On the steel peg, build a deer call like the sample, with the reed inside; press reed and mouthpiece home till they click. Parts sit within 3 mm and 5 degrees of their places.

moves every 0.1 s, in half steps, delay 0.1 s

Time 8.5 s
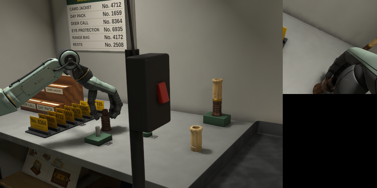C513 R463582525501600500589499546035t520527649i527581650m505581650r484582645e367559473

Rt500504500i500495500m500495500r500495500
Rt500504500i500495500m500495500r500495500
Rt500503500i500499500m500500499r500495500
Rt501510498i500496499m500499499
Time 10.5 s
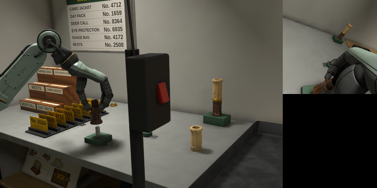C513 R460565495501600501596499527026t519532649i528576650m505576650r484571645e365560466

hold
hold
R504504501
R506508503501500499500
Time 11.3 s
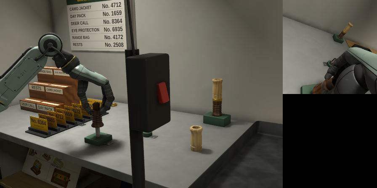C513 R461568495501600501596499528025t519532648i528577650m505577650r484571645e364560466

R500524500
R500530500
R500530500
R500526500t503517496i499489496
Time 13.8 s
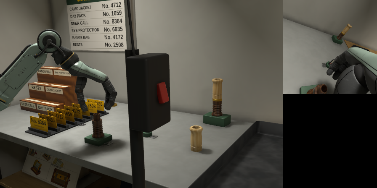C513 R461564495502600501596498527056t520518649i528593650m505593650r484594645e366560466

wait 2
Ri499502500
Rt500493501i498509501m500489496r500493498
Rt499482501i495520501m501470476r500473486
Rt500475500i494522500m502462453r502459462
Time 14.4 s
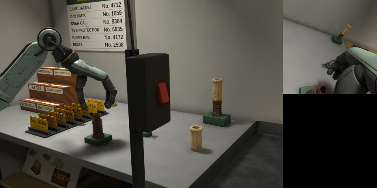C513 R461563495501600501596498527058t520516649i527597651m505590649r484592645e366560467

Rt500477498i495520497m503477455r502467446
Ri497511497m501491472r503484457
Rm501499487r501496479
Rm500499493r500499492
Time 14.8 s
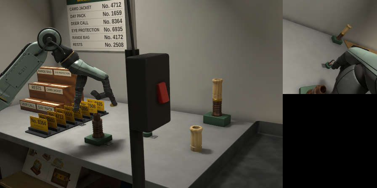C513 R461563495501600501596498527080t520489648i520623649m508554597r486549590e366560467

Rr500500494
R501502517500496500500t500507501i500496501m500499498
R504504544497488500500t500511501i500493501
R505508572496480499500t500513501i500491501
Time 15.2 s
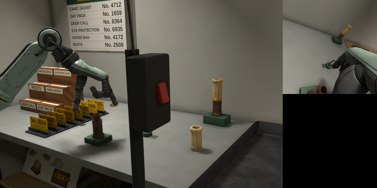C513 R461564497501600501596498529079t520489648i520623649m508553590r487548580e366560467

R508512596494474497500t500511500i500493499
R507514609493470496500t500510500i500497498
R506512613491468495500t500509499i500498498
R507508612493466493500t500510494i500496499
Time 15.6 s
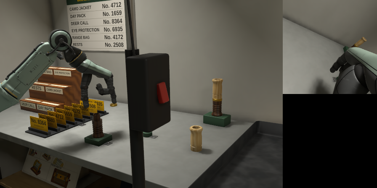C513 R462566516503600496589499546057t520505649i520609651m508552590r487548579e371558473

R506508610493464493500t501511486i500493500
R506508610494464495500t502510484i500490495
R507508612495466493500t501504489i500490489
R507508612494468492500t501503493i501491485
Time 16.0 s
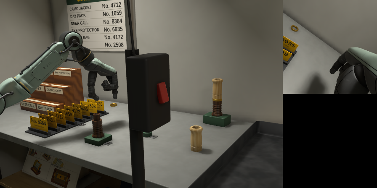C513 R464568540509599491574500568038t521520636i520601649m508552590r487548579e376554483

R504510612494466492500i500497492
R503514610497466492500i501496492
R503518607498468490500t500502500i500499501
R501522606498468490500t500505499i500496501m500500497r500501498
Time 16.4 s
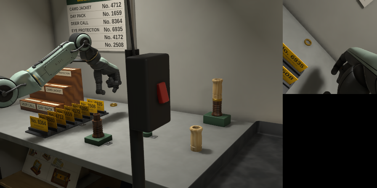C513 R466571565516598488554501584030t522523629i521592634m508552590r487548579e382548494

R501526606498468490500t499500501i500500499m500501500r500501500
R500530605498468490500t500501502i501496497m500500499r500500499
R498536603500468492500t500504501i501493497m500500497r500500497
R498542595501472490500t501509499i502491497
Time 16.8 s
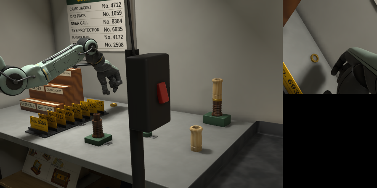C513 R466576588525596490533501595027t521525630i522589633m508553589r487549579e386540506

R496544582502476491500i501494497m500500496r500500496
R495544571501478493500t500494499i499507499m500500504r500500504
R496542555503482494500
R498536538501488496500r500500504
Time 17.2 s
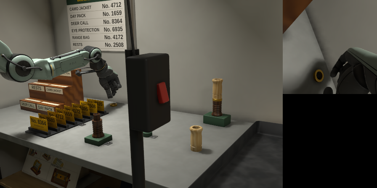C513 R465586607532595494514501599018t522531629i523583630m508552586r487549576e390530516

R500522518503494497500
hold
hold
hold
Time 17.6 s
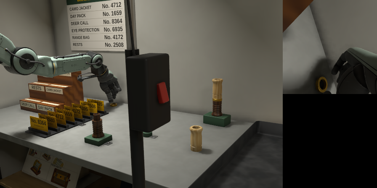C513 R465591613534594497508500600028t522524629i522590630m508552590r487549580e391526519

R500512500
R500524500
R500526500
R500522500
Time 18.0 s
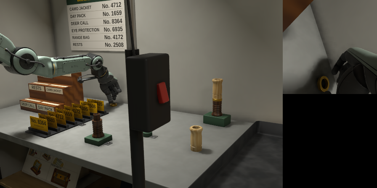C513 R465593613534594497508500600028t522524629i522590630m508552590r487549580e391526520

R500520500
R499518499
hold
R499506499
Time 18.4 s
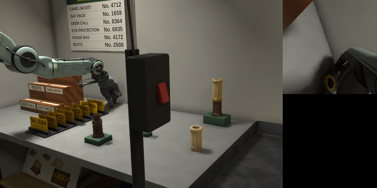C513 R465598613534594498508499600028t522524629i522589630m508552590r487549580e392525520

hold
hold
Rt500504500i500497501
Rt501505500i501496501
Ri501495501
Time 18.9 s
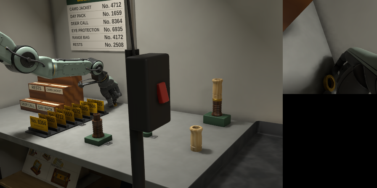C513 R465598613535594498508499600026t522525629i522589630m508552590r487549580e392525520

Rt500503500i500495500
Rt500502500i501495500
Rt500502500i501495500
Rt500502500i501495500
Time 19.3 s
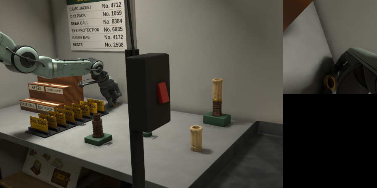C513 R465598613535594498508499600019t522529629i523583630m508552590r487549580e392525520

Rt500498500i500499500
Rt500501499i500498499m500500498r500500498
Rt500502499m500499496r500500496
R500498497t500504499i500497500
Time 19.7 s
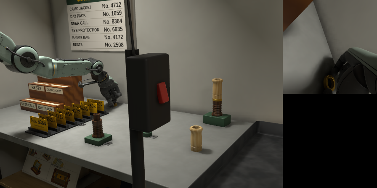C513 R465598613534594498508499600019t522529628i523582629m508552588r487549578e392525520

R500488497m500500496r500500497
R501478499m500500496r500500497
R501472496t500502500m500500496r500500497
R503468481499504501500m500501497r500501498
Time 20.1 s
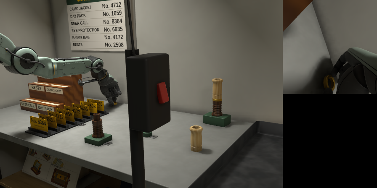C513 R465595612534594498508500600017t522530628i523582631m508552583r487549574e392526520

R511462461499510501500m500501499
R516458444500516500500
R516460428500520500500t500502499i500498499m500500501
R516462417500522500500t500502499i500498499
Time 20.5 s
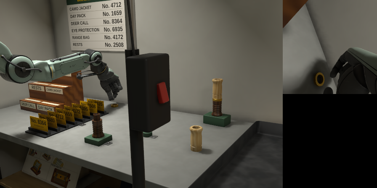C513 R468586603534594495517499599015t522532628i523579630m508553581r487550572e389533514

R514466407499526501500t500501501i500498501m500500508r500499507
R512470400497528500500t500504501i500497501
R507472396497530500500i500496501
R505476394497532500500t500504500i501495500r500500502
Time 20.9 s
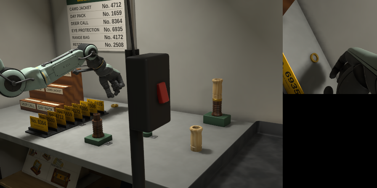C513 R470579582532594489536499593010t522535629i523576630m508552589r487549579e385542503

R501484415497528500500t500503500i501495500
R501494457i501495500
R501500490t500502500i500495500
Rt500502500i500495500
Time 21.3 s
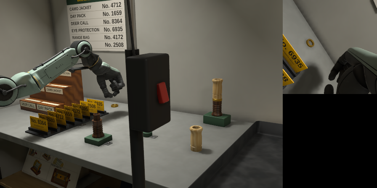C513 R470576567530594484549499587003t522539629i525570631m508553589r487549580e380548495

R500500500500500500500t500504500i500495500
Rt500504500i501495500
Rt500505500
R500500506t500501500i499505500
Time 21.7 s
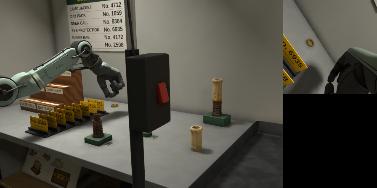C513 R470576567530594483549500587000t522543629i525564631m508553589r487549580e380548495

R501502528502500504500t500496500i499510500
R503502554505500507500t500492500i498512500
R504504579506502511500t500489500i499511500
R503508595509502517500t500489500i499511500
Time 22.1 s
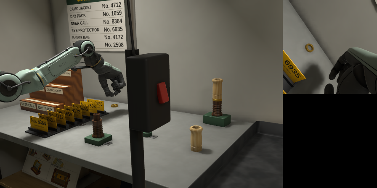C513 R471576575526595485550500587006t522538629i524575631m508553589r487549580e383545499

R498516598512500522500t500489500i499511500
R490528591515500525500t500490501i499509499
R486538579515502522500t500494500
R484546569514502518500
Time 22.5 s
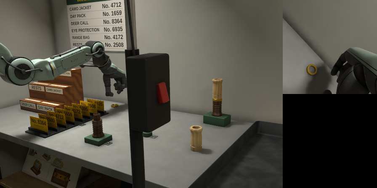C513 R469581596510599493551501586027t522525630i523588630m508553589r487549580e391534510

R486546557512500514500
R491542543508500510500
R496530526
R498512509504500501500
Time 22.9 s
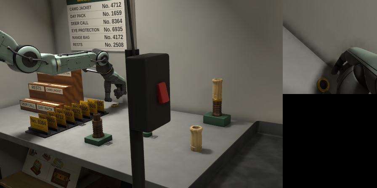C513 R466591608500600499551501586028t522523629i522589630m508553589r487549580e395524518

hold
hold
hold
R501514501
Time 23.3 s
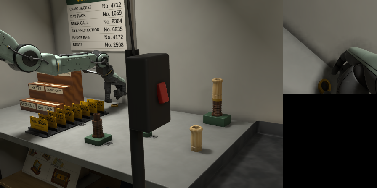C513 R466591608500600500551500586028t522523629i522589630m508553589r487549580e395524518

R503524500
R503524500
R500522500
R500520500
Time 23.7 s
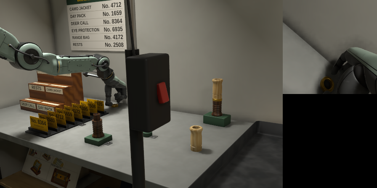C513 R466596608500600500551500586028t522523629i522589630m508553589r487549580e396522519

R500518500
R500510500
Ri499501501
hold
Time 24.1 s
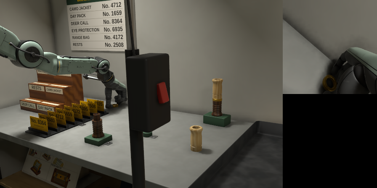C513 R466599608500600501551500586028t522523629i522589629m508553589r487549580e397520520

hold
Rt500504500i500498501
Rt500505500i500496501
Rt500505500
Rt500504500i500495501
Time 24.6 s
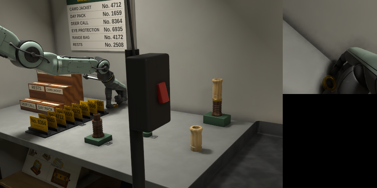C513 R467598609500600501551499586023t522527629i522586630m508553589r487549580e397520520

Ri500495501
hold
Rt500499500i500499500
Rt500500499i500498499m500500499r500500499
Rt500502499i500497499m500500496r500500496
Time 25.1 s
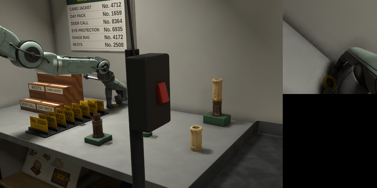C513 R467598609500600501551499586019t522529629i523582630m508553589r487549580e397520520

hold
R499500499t500503499i500496500m500500496r500500496
R499490499m500500496r500500497
R499480499m500500496r500500497
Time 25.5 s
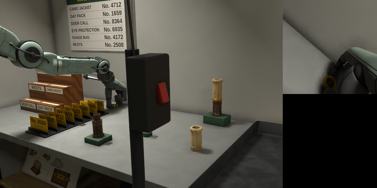C513 R466598609500600501551500586018t522530628i523581630m508553585r487549576e397521520

R500474497t501503500i501496499m500500496r500500497
R501468487500504500500m500500496r500501497
R506456473500506500500t500503499
R506452460500508500500
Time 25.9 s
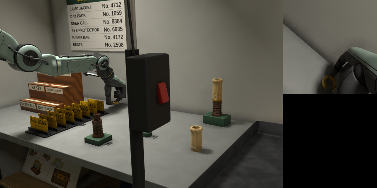C513 R466593607500600500552500586017t523530629i523581631m508553580r487549572e395524518

R506454446499512501500r500501498
R504456436499514501500
R503458428500514500500
R503462413499518501500
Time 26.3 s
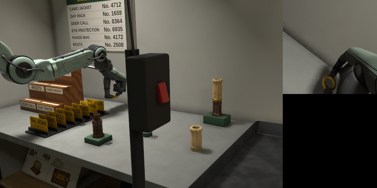C513 R468583596500600501559499581017t522531629i523581631m508553578r487550569e391534510

R501466401499520501500
R499472397497522500500
R495478395497522500500
R493484394499522501500
